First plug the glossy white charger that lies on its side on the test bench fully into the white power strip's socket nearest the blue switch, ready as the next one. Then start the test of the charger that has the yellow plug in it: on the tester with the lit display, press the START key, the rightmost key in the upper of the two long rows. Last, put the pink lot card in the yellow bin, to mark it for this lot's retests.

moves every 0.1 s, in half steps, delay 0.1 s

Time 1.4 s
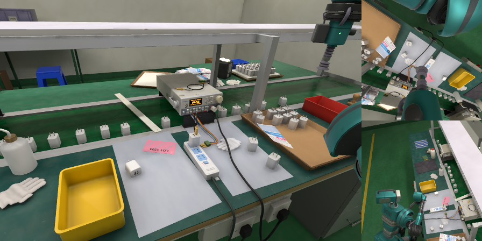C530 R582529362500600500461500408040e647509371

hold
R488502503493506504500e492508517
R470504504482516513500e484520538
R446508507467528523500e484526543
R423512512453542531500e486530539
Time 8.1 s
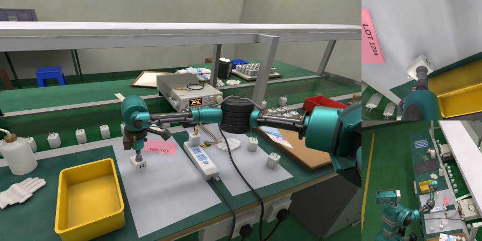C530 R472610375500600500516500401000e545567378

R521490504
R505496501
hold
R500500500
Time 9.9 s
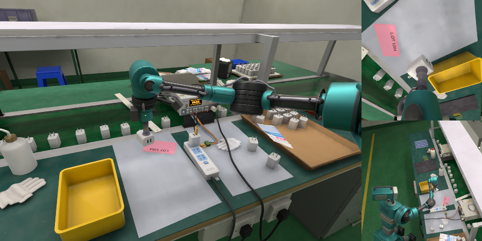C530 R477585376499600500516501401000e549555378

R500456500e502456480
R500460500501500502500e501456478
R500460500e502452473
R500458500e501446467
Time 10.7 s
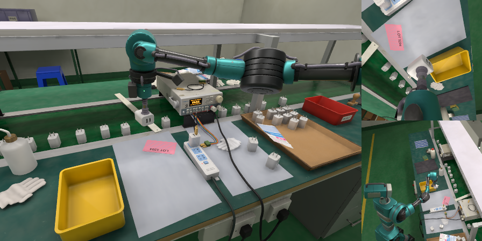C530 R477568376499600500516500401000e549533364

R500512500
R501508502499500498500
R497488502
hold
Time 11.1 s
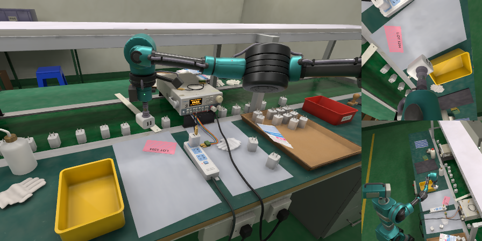C530 R478570376501600500517500401000e548529358

R497496499501500502500
R497500502499500510500
R493508504499500522500
R489518509495500541500e554570554
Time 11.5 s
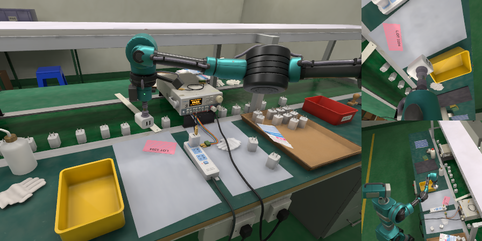C530 R477571376496600500517500401000e549531360

R488526512490500560500
R496526509481502573500
R505520504470502577500
R517510497459504572500
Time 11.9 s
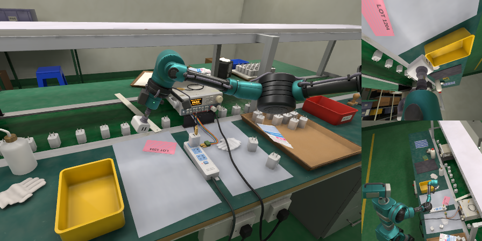C530 R476576378452587490516497401000e565549372

R528502492453506564500
R539496488444508558500
R547492485436508553500
R552488482430508547500
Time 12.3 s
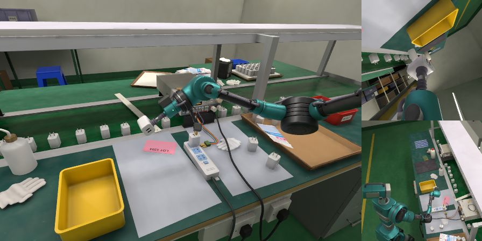C530 R483577376418547467518468407000e587566374

R555486483425506539500
R558486483423506531500
R559486485423506524500
R560490487422504517500
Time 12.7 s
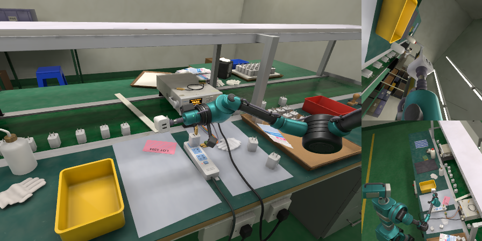C530 R495574372408501460527428436000e604577368

R559494490419504510500
R559498492418506501500
R556504496419508493500
R553512503423512486500
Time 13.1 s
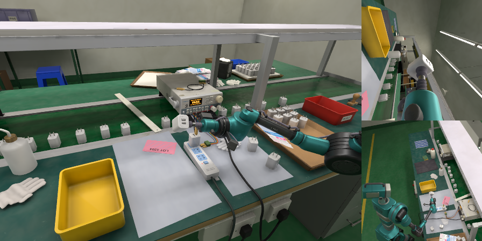C530 R508573370407475473529405487000e616584356

R550520509428516478500
R542528514440522475500
R533530515452528475500e562418617
R527538521464538475500
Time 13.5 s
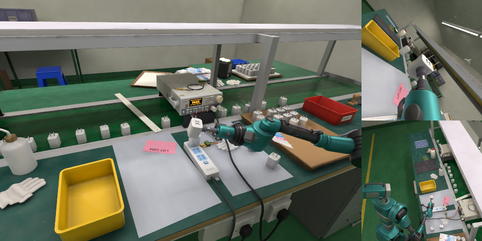C530 R518578372402482498516407532000e633581358

R526550531474550473500
R523554533484564477500
R517556532490576483500
R512554530496582490500
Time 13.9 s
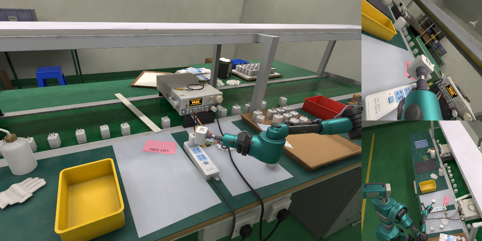C530 R524589379408502540517411543000e636569374

R509550527502582496500
R510546524505580501500
R508542521506574506500
R505526511503552505500
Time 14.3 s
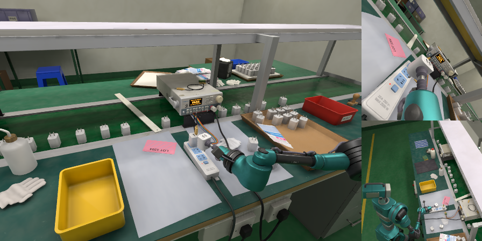C530 R526600384446502584537411526000e625586351

R501510502502526503500
R501502502
hold
R500500500
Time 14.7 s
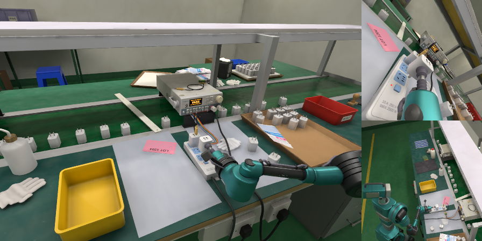C530 R527602385462500593542411517000e616589342

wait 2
R499506498
R499514498499500498500
R499516498
R499516498e495498503
